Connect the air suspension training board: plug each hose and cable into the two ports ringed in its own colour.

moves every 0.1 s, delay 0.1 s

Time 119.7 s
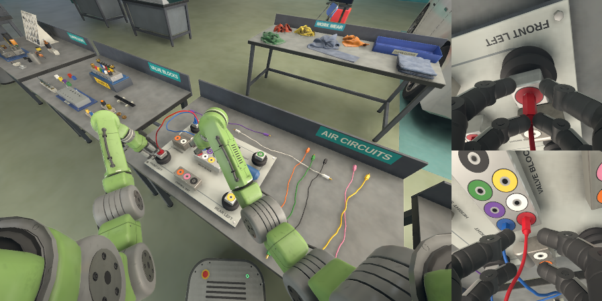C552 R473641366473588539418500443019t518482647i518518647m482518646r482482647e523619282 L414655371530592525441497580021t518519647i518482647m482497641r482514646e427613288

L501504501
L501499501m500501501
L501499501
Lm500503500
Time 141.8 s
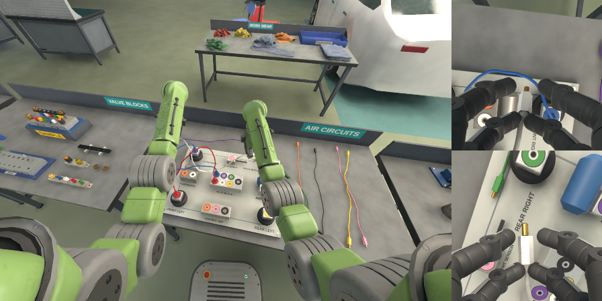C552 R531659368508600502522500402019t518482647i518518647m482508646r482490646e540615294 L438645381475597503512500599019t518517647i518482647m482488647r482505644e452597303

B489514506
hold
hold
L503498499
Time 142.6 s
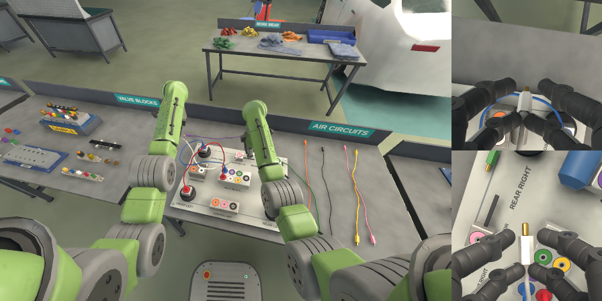C553 R530659368508600501521500402019t518482647i518518647m482508646r482490646e537615292 L437645381475597503512500599019t518517647i518482647m482488647r482505644e450597302

hold
hold
L502498499
L506490500500502501500
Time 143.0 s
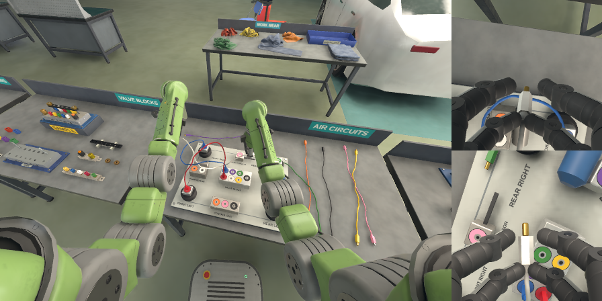C553 R530659368508600502522500402019t518482647i518518647m482508646r482490646e538615293 L437645381475597503512500599019t518517647i518482647m482488647r482505644e451597302

L510481502501503503500
L515472503501504505500
L518466504501505505500
R500499498 L522460506501507506500
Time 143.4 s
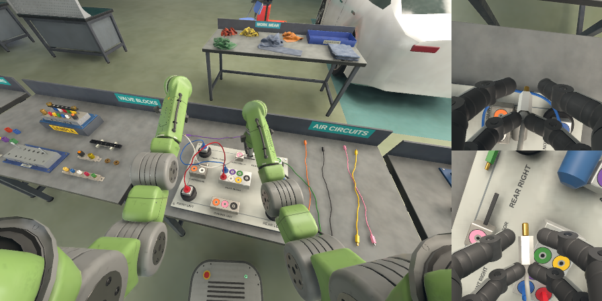C553 R530659368508600502522500402019t518482647i518518647m482508646r482490646e538615293 L441638382471596505515500599019t518517647i518482647m482488647r482505644e454593303

R500500498500501501500 L524456507501508507500
R498501496499502504500 L526453507501508508500
R496502493499502506500 L528450507502508508500
R494503491499503507500 L529448507503509508500
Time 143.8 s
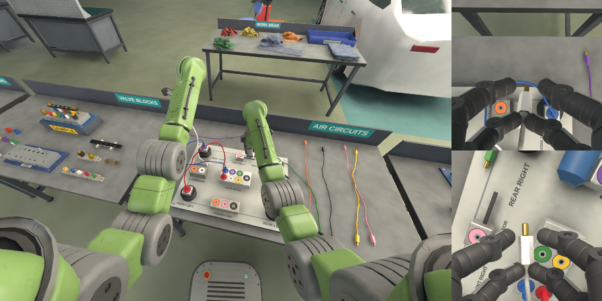C553 R530659367505600501520500402019t518482647i518518647m482508646r482490646e538615292 L450621385463592510526500597019t518517647i518482647m482488647r482505644e461584305

R492505489498504509500 L529447507503509508500
R490506488498505511500 L529446507503509507500e523476510
R490506488498506512500 L529448507503509507500e522479511
R489506487498506512500 L527451507504509507500
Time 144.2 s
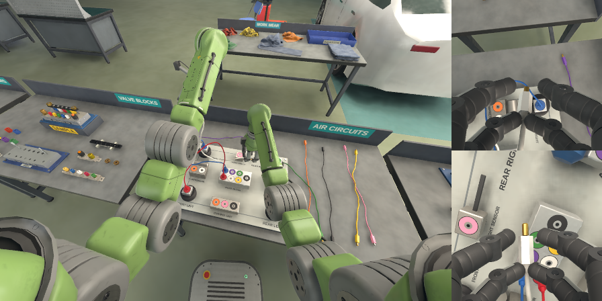C553 R526662364493600499515500401019t518482647i518518647m482508646r482490646e540617289 L462599389454587519538500592019t518517647i518482647m482488647r482505644e470572308

R489507486499506512500 L526453506504509507500
R488508485499506513500 L524457505504508506500
R488507486499505513500 L521460504503507506500
R489507487499505513500 L517465503503506505500
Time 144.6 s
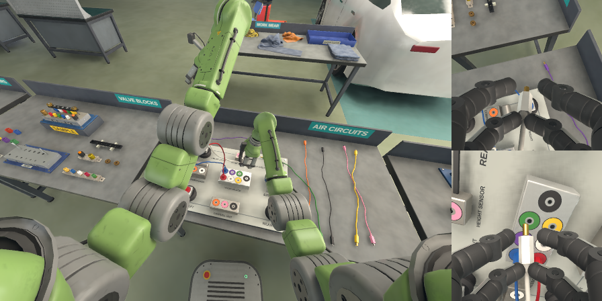C553 R520666358475597499506500400019t518482647i518518647m482508646r482490646e543621284 L473580393449581529549500587019t518517647i518482647m482488647r482505644e478563310

R489507488500505512500 L514472503503505504500
R489506489500505510500 L509482501502503502500
R490505489500504509500 L505490500501502501500
R492504491500504508500
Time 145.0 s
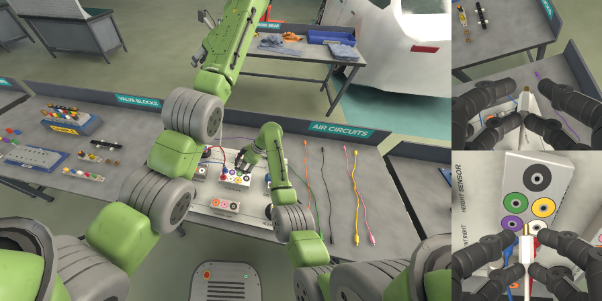C553 R515669354459591501499500400019t518482647i518518647m482508646r482490646e545626277 L479568395446577535555500583019t518517647i518482647m482488647r482505644e483555311

R494504493500503506500
R496502496 L498499498
R498500497500500501500
hold
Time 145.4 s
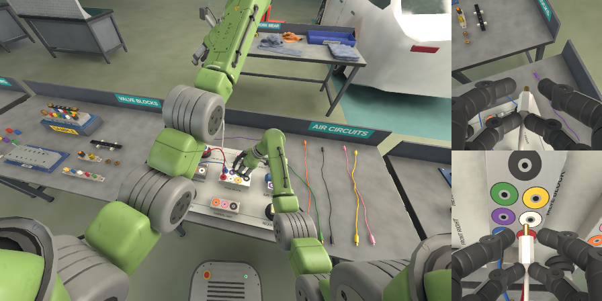C553 R513670351452588503495500400019t518482647i518518647m482508646r482490646e546628273 L480567395446577536556501583019t518517647i518482647m482488647r482505644e483554311

R500499499
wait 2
R499499499
R498499499 L498500497
hold
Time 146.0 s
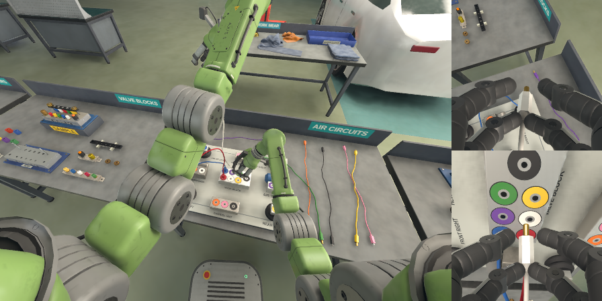C553 R513670351452587502495500400019t518482647i518518647m482508646r482490646e546628273 L480567395446577536556500583019t518517647i518482647m482488647r482505644e483554311

hold
hold
R499502499500500503500 L498503498
R499504499500500506500 L498506497500500499500
